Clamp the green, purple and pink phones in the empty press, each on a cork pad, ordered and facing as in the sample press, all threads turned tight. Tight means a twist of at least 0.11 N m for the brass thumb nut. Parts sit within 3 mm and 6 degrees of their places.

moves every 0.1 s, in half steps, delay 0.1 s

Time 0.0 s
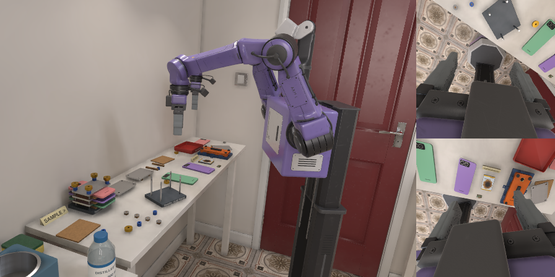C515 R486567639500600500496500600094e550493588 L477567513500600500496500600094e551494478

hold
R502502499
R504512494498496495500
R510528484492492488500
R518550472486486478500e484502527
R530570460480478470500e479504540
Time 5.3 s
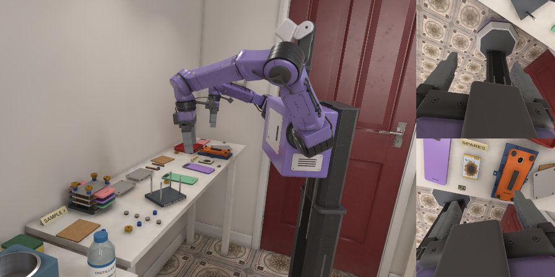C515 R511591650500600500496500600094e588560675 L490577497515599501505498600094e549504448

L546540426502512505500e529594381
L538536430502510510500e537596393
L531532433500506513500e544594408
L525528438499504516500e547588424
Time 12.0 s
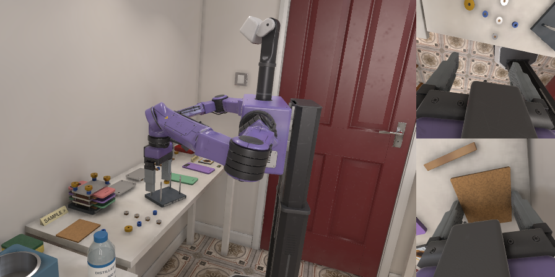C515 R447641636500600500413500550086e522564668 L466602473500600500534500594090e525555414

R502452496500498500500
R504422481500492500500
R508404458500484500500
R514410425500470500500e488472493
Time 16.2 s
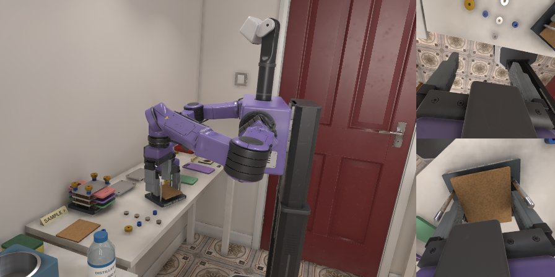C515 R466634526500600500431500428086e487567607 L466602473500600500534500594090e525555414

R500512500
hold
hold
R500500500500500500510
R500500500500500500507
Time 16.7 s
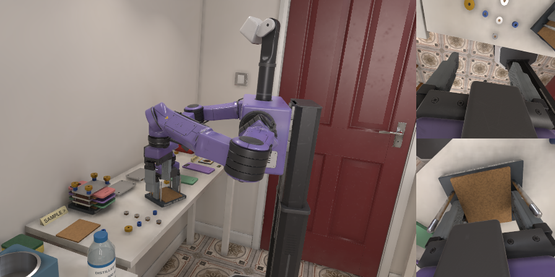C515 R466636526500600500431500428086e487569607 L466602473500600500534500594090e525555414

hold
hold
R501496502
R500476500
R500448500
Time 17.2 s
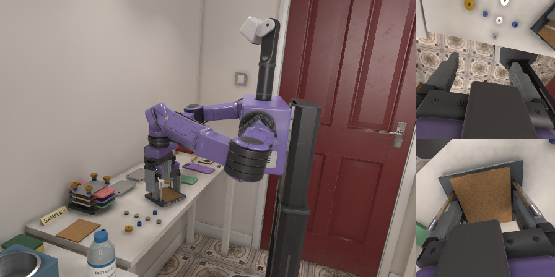C515 R466636526500600500431500428093e487569607 L466602473500600500534500594090e525555414

R500408500e495448506
R501380502e495432506
R502384511e496438515
R507406524 L501500504
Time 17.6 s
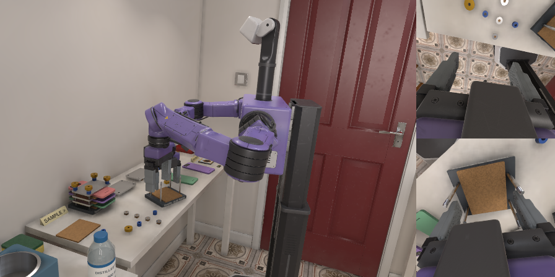C515 R466624526500600500431500428093e486562608 L466602473500600500534500594090e525555414

R513446559500506500500 L503502522
R520480593502514499500e512482591 L506504547
R526502627502532499500e524486624 L511508587
R529512649501548497500e539488643 L514510619
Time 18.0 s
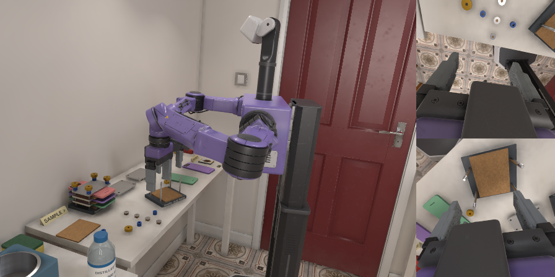C515 R468612534499600500429499430093e487554616 L467602476500600500534500594090e523553414

R532514660499562498500e554490647 L518512643
R532514664499568498500e570490646 L520514653
R532516664502570499500e585492643 L521516658e384420603
R532516664502568499500e600494635 L521516658e388434620
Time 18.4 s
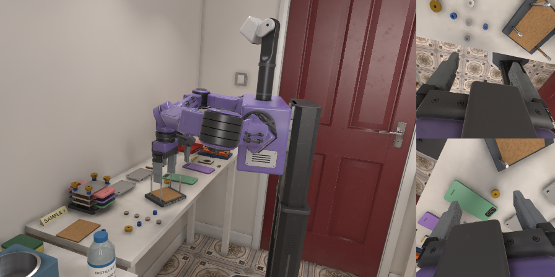C515 R473614559499600499411499455093e495553641 L469604497500600499534501594090e507538424

R532514664502566499500e616500627 L520516661e397446633
R532514664501564497500e631506617 L520516661e408458643
R535514665501562497500e642510604 L520516661e420470649
R538512663502560499500e653514589 L520514661e434482654
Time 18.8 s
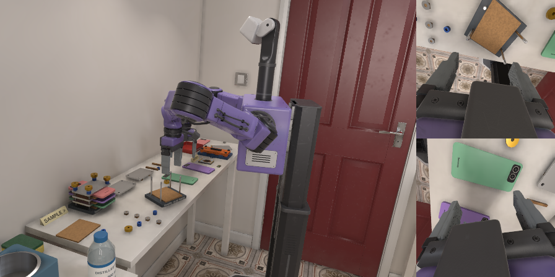C515 R478616587499600499400499492093e514553663 L472607523500600499534501594090e489528446

R543512662502558499500 L520514661e446492655
R546512663502558499500 L522516660e461502655
R550512662502556499500 L521526655e471514653
R555512661502556499500 L520542646e481528646
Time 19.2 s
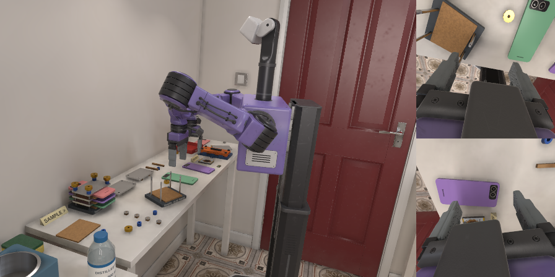C515 R484618614499600499404500526093e540555676 L475610550500600499534501594090e479525472

R560512658502554499500 L516568622e485544627
R567512655502554499500 L512588591e487558601
R572512652502554499500 L507588556
R580512649502556499500 L502576528503500501500
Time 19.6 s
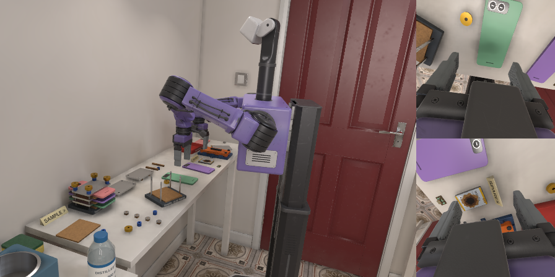C515 R493620641499600499417500555093e569559678 L478620572500600499534501594090e476531495

R583512647502558499500 L500548510
R589512645501562497500
R593514643501564497500
R597514642501566497500
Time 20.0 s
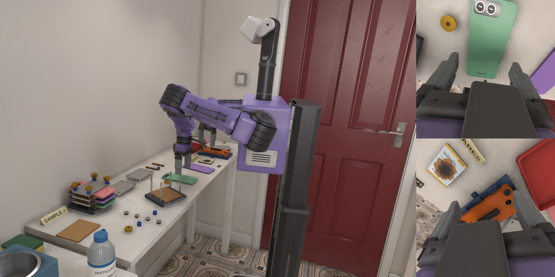C515 R505621662499600499436500576093e591562672 L479629575500600500534500594090e475537500

R599514641503562498500
R596514638503556498500
R589514626502540499500
R577516609502524499500e519516482
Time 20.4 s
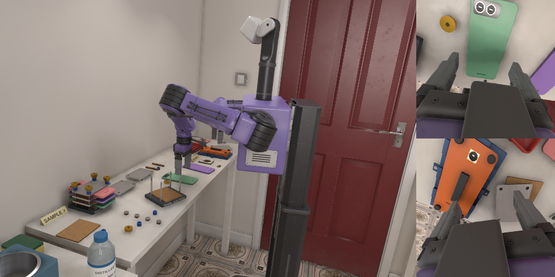C515 R522624688500600499471500596093e603563664 L479630575500600500534500594090e475537500

R555524581502512499500e510516490
R535532551
R517528525
hold
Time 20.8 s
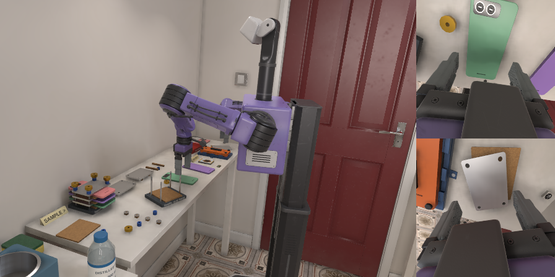C515 R532626703500600499481501598093e605566662 L479630575500600500534500594090e475537500

hold
hold
hold
L488512503
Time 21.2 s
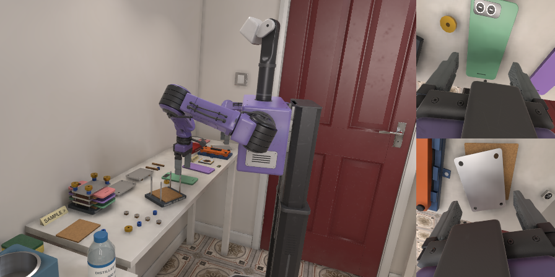C515 R533629705500600500482500598093e605566662 L479630575500600500534500594090e475537500

L477526509
L477542509
R500500500 L482550505
L491546501e494532509
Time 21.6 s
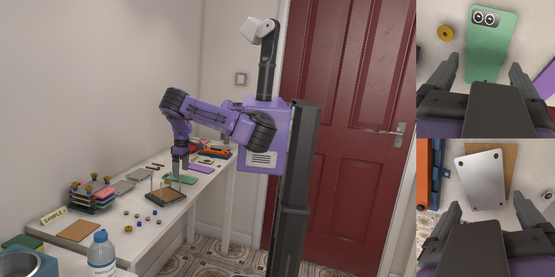C515 R533629705500600500482500598093e605566662 L475634576500600500534500594090e475540501

L498534501
L500520500
hold
hold
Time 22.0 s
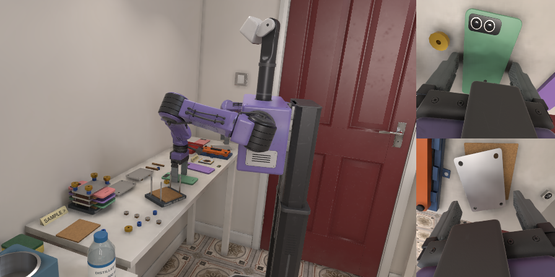C515 R533629705500600500482500598093e605566662 L475640577500600500534500594090e474544503

hold
hold
L500500500500500500477
hold
hold
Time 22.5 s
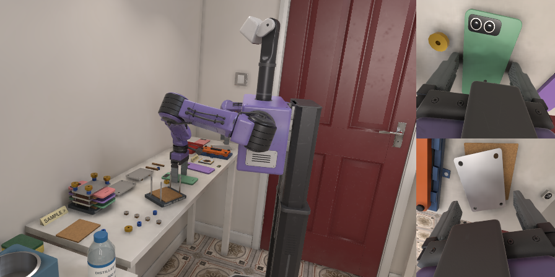C515 R533629705500600500482500598093e605566662 L475640577500600500534500594089e474545503

hold
L499488498
L499466498502500499492
L500430493500504500500e503462476
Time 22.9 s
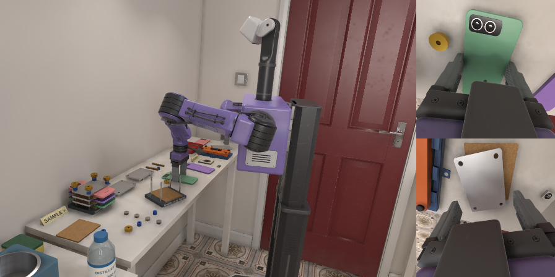C515 R533629705500600500482500598093e605566662 L475639577500600500534500594074e474545503

L496394481500510500500e505444458
L494378456500520500500e505436433
L487380421500528500500e507438403
L483402390500534500500e509452375
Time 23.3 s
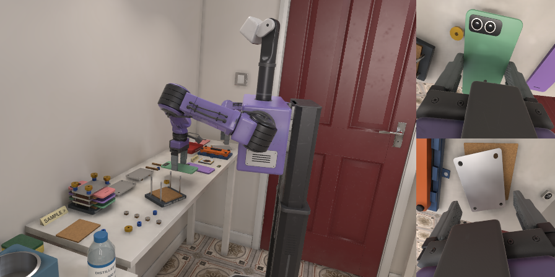C515 R533629705500600500482500598093e605566662 L474625574500600500539500592074e475536496

L478426365499536498500e514470357
L476444352499534498500e523486346
L475454347499534498500e534498344
L478466358497530499500e539508359
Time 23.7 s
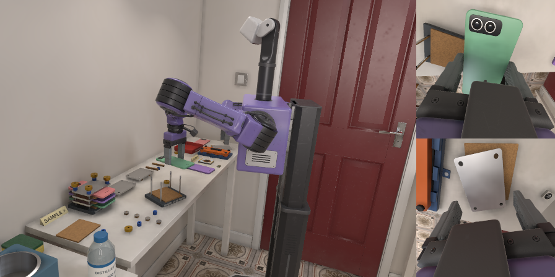C515 R533629705500600500482500598093e605566662 L470610550500600501558499581074e477530473

L481482377497524499500
L487504407497516499500
L491526441
L496534469
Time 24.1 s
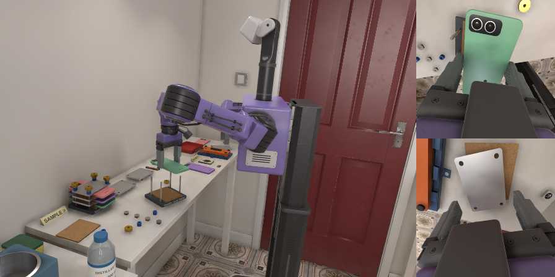C515 R533629704500600500482500598093e605566662 L467608531500600501568500573074e483532452

L498526487500502500500
hold
hold
hold
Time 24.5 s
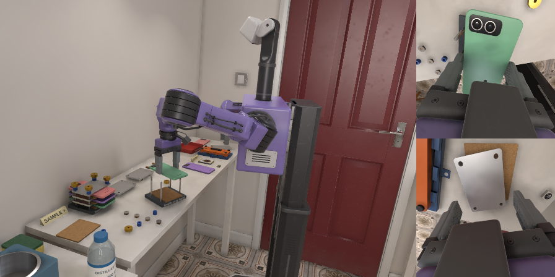C515 R533629705500600500482500598093e605566662 L467612528500600500569500572074e484534449

hold
hold
L494508495
L489520491
L489536491e493524497
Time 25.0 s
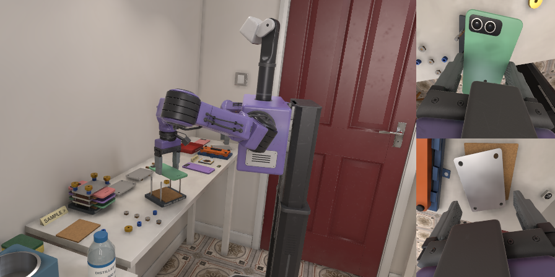C515 R533629705500600500482500598093e605566662 L466613528500600500569500572074e484535449

L494550495e490528500
L496562498e486534505
L500572500e484536509
L502574499e485536510
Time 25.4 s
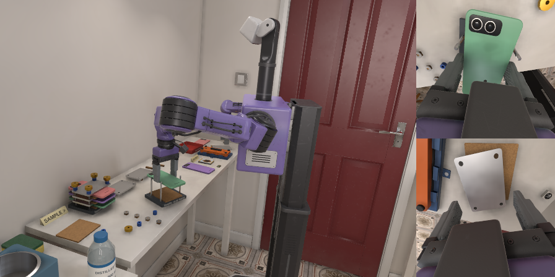C515 R533629705500600500482500598093e605566662 L465621527500600500569499572074e482539449

L502572499e487534509
L502558499e490528510
L500542500e491524508
hold
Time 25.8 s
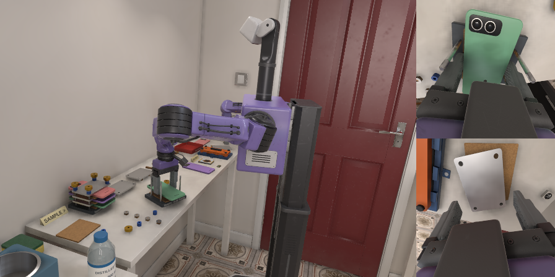C515 R533629705500600500482500598093e605566662 L465633527500600500569500572074e480545451

L500508500
hold
hold
L502502499500500500510
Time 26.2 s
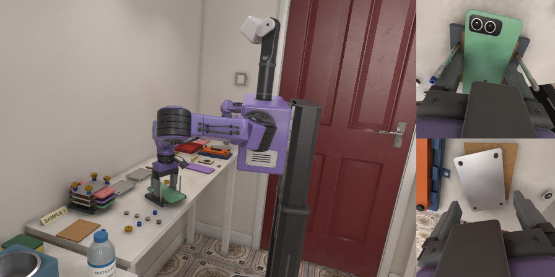C515 R533629705500600500482500598093e605566662 L465635527500600500569500572074e479546451

hold
hold
hold
L500496500
L500476500
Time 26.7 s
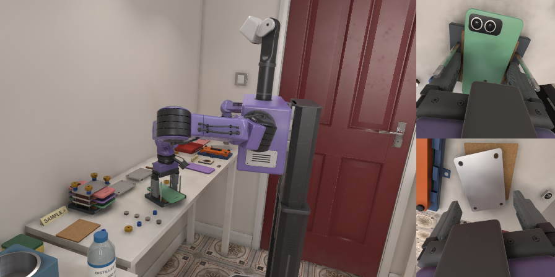C515 R533629705500600500482500598093e605566662 L465635527500600500569500572084e479547451

L498448501
L498410501e517458486
L499384498500498500510e525446480
L491388487500492500500e529450475
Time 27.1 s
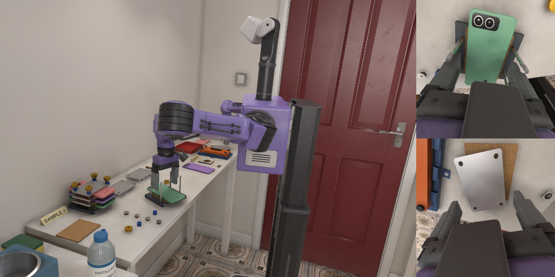C515 R533629705500600500482500598093e605566662 L465625527500600500569500572084e481543450

L481410472500484500500e531460471
L465442449499460498500e535474462
L450466430499436498500e536488456
L440480415499416498500e538496452
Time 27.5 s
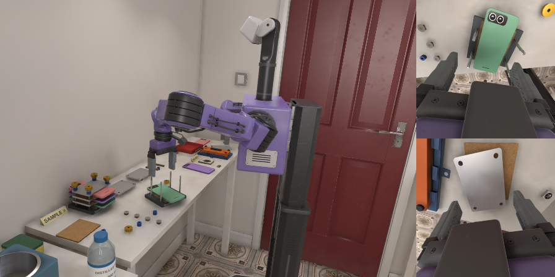C515 R533629705500600500482500598093e605566662 L461611522500600500558500581094e486535445

L436486410500408500500
L434486407500404500500
L434486407500402500500
L435486409500400500500e530496472
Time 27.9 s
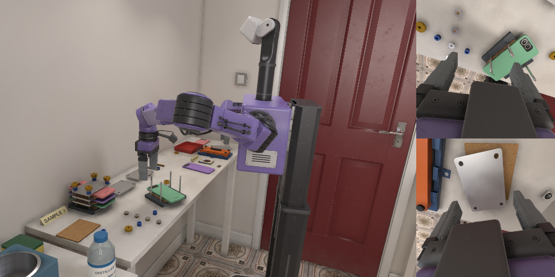C515 R533629705500600500482500598093e605566662 L450608507500600500509500600094e492535437

L437488408498400501500e525500476
L437488408497402499500e519500482
L436488406497402499500e515496487
L434486407500402500500e510496493
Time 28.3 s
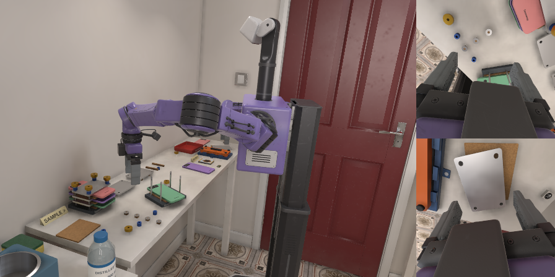C515 R533629705500600500482500598093e605566662 L439606491500600500452500588094e497534433

L432486408500402500500e508494497
L432486404498408501500e501494502
L431486402498420501500e496496505
L439486414498446501500
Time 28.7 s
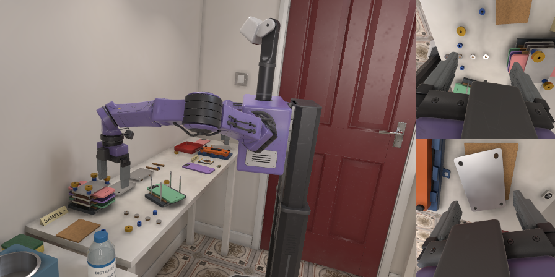C515 R533629705500600500482500598093e605566662 L429604477501600501416500554094e498533432

L453490431498472501500
L471494457498490501500
hold
hold
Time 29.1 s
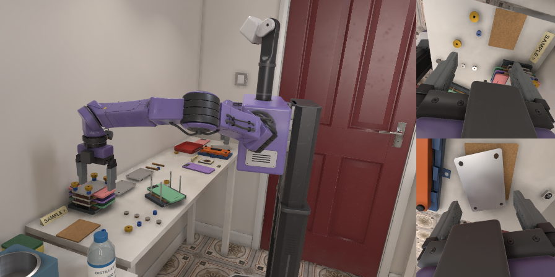C515 R533629705500600500482500598093e605566662 L420602464500600500405500532094e497533433

L499500498
L500500500500500500500
hold
R494506499
R483518497 L500500500
R478532496
